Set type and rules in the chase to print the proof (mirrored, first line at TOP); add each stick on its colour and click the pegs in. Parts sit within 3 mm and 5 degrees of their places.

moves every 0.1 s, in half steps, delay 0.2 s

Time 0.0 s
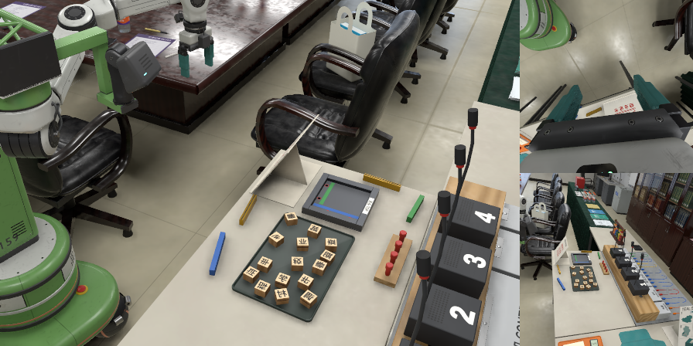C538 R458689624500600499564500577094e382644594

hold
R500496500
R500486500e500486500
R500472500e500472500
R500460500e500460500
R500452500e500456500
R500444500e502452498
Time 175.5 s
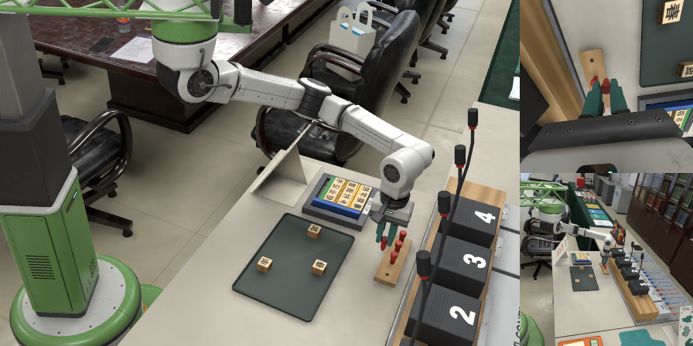C538 R586739495501600500410501543018e535674565

R462500624e420496585
R462500624e417492579
R461500626e415488572
R461498626e413486564
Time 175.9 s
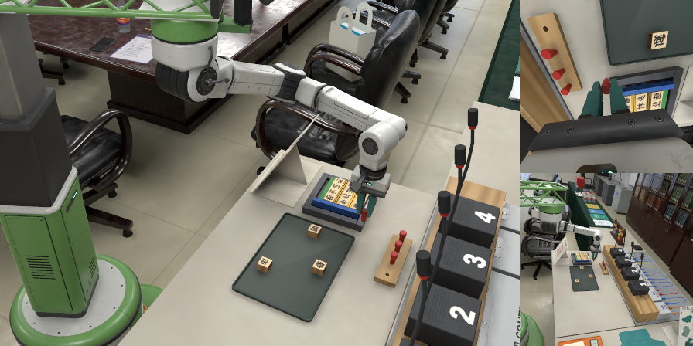C538 R577739525501600500410501543018e518673583

R462500624e412488556
R464500624e413486548
R462502622e417486540
R464506614e424486533
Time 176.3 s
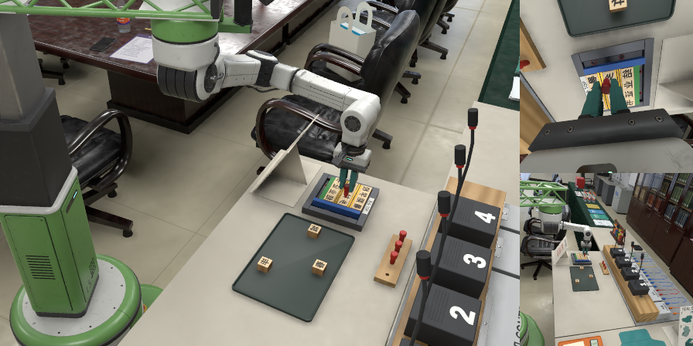C538 R568739552500600500410501543018e498671596

R474516584
R485522551
R493522522
R498516506
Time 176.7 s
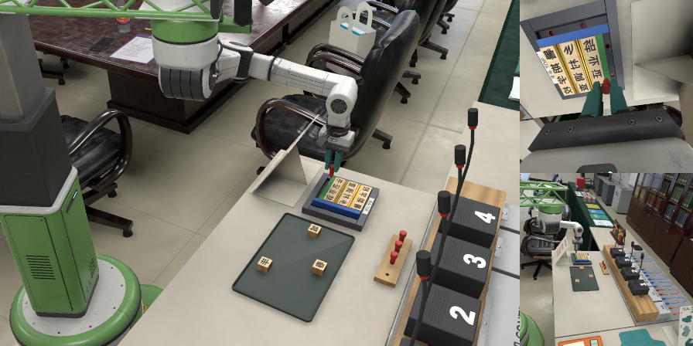C538 R563741569500600500410500543018e486670600

R500510500
R502506498
hold
hold
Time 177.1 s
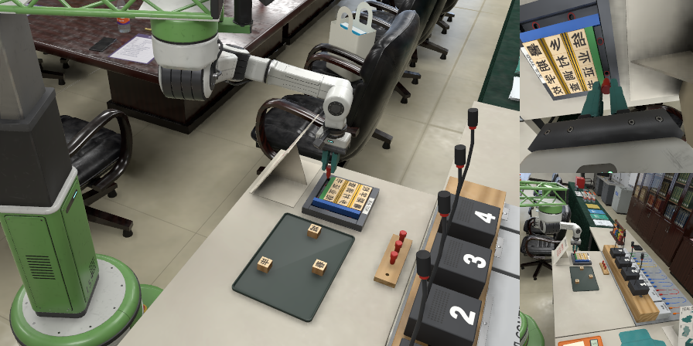C538 R562745571500600500410500543018e486671600

R500500500
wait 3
R498502500
R498506502
R498512502
R498518502
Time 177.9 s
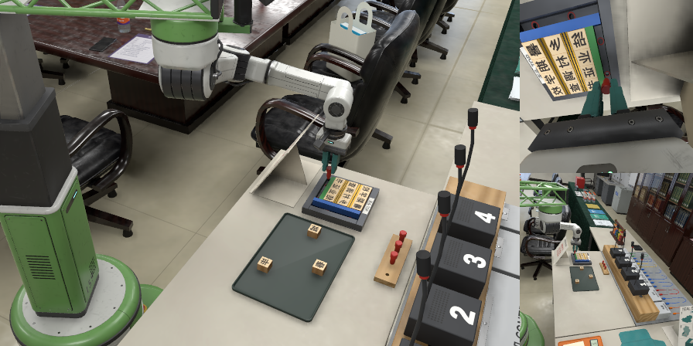C538 R562745571500600500410500543018e486672600

R500522500
R500524500
R500520498
R500516498
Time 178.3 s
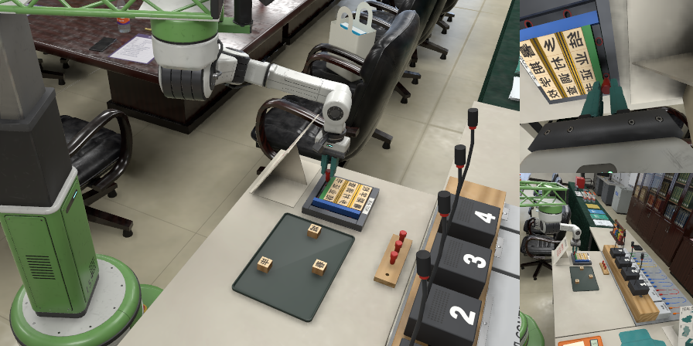C538 R562749571500600500410500543018e486674599

R500512500
R500514500
R500516500
R500520500
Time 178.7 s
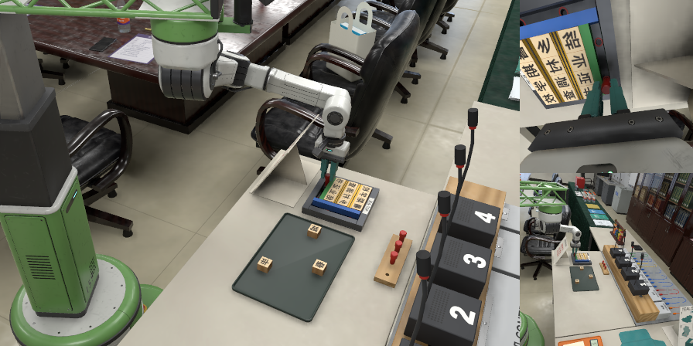C538 R562752571500600500410500543018e486676598

R500520500e502504498
R500520500
hold
hold
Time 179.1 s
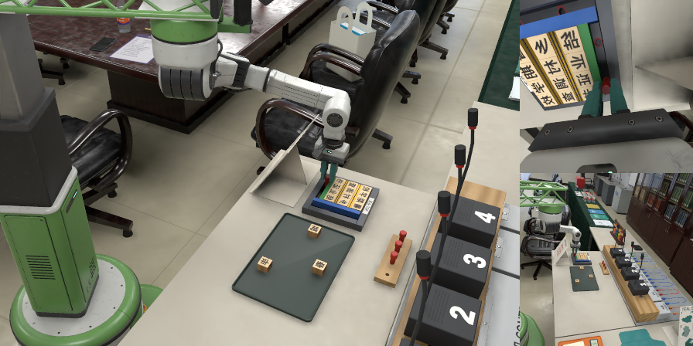C538 R562754571500600500410500543018e486675598

hold
R500508500
R500498500
R500496500
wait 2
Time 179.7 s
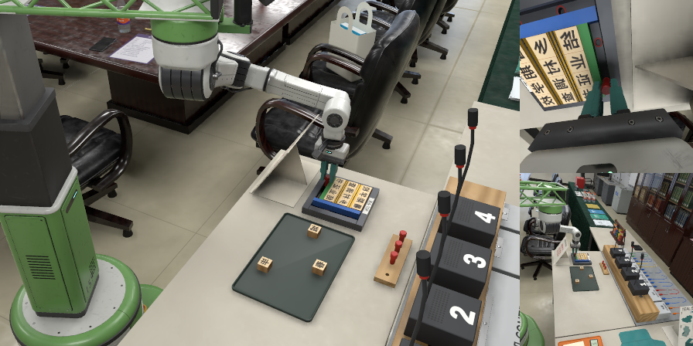C538 R562754571500600500410500543018e486676598

R500498500
R500498500500500500510
R500500500500500500508
hold
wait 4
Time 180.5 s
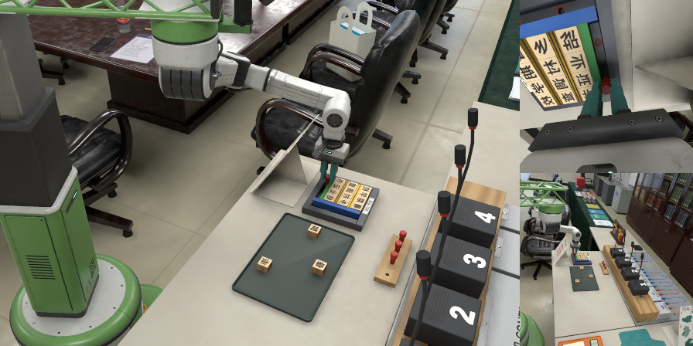C538 R562754571500600500410500543026e486676598

hold
R500472500
R503444492
R517434457e530470504
R534446416500500500506e563480488
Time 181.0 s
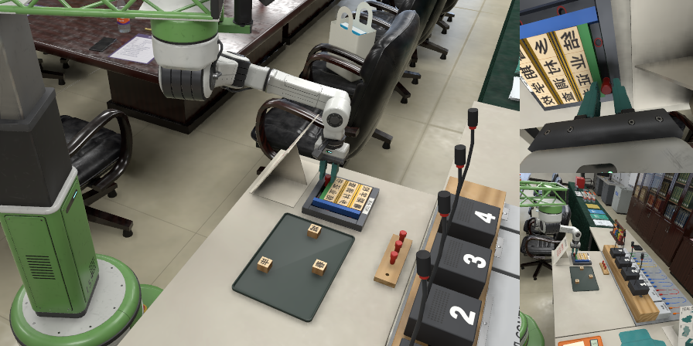C538 R562750571500600500410500543026e486673599

R548466389e586494472
R550486377e595508456
R551498373e598514444
R551500373e597514436
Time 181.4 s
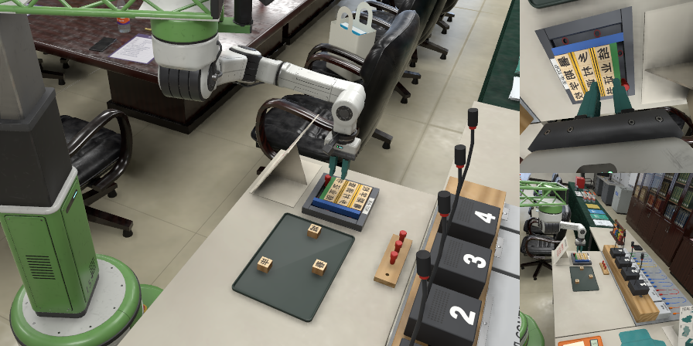C538 R570740553500600500410500543026e502671594

R553500373e597510428
R553500373e594508420
R553498373e588506414
R551498373e582502407
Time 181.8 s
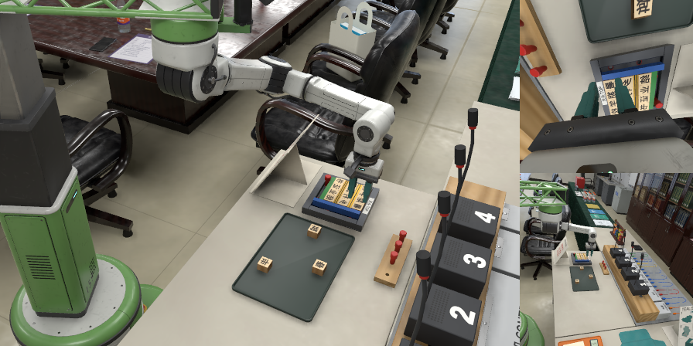C538 R581741526500600500410500543032e523674579

R551500373e577498401
R548500381e569496398
R538504408e548498419
R526508442500498498500e528500446
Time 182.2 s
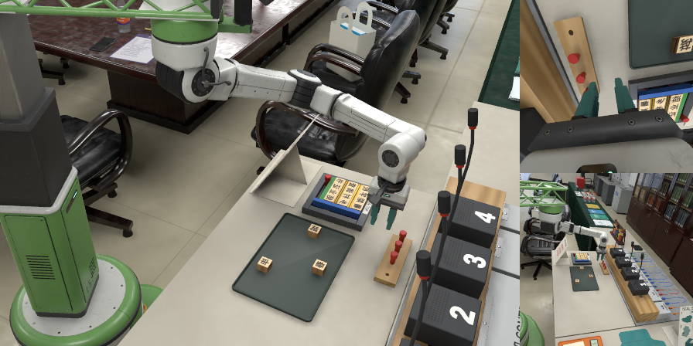C538 R592741499499600500410499543032e540673558

R514512473
R505512492
hold
R500502502
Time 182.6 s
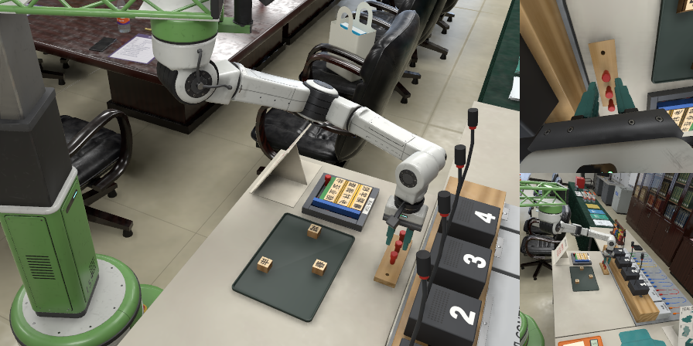C538 R597743488500600501409499542032e544674550

hold
hold
hold
R498516500
R496532500
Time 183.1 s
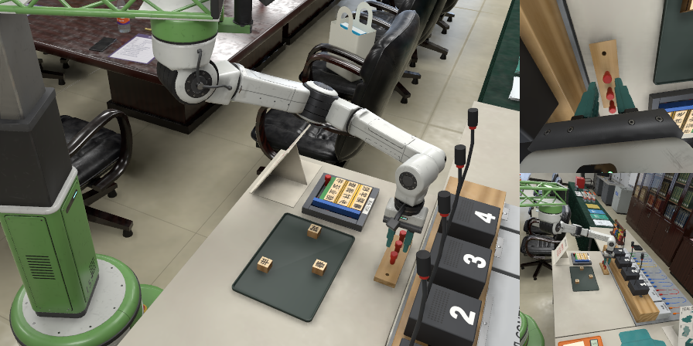C538 R597743488500600500409500542032e543674550

R496538500
R500534500
R500526500
R500514500
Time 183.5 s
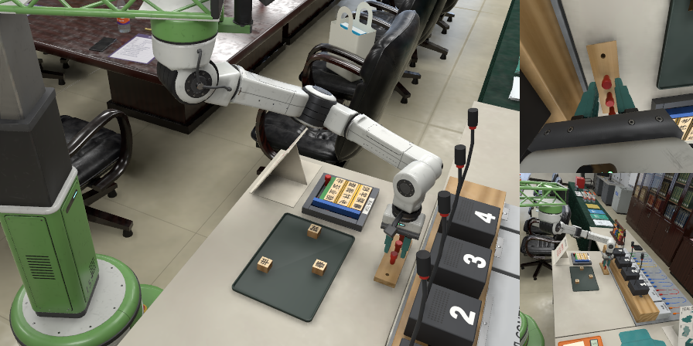C538 R597750488500600500409500542032e542678549

R500504500
hold
R500500500500500500468
R500498500
